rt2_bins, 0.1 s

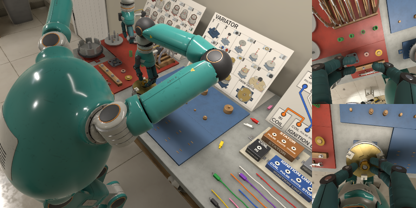R 338 0 988, 0 0 -100, 17 -99 0, 27, tips 0 -23 146, 12 21 147, -12 21 147. L 418 244 1030, 0 0 -100, -31 -95 0, 32, tips 0 25 130, 12 -24 131, -12 -24 131. Base. Camera -118 -645 1644, 44 55 -71, 80 -60 4

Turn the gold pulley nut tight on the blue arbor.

0 127 128 128 129 128 170 200 128 128 128 128 128 128 128 128 128 128 128 128 128 128 128 191 128 128 128 128 128 128 128 128 128 128 128 128
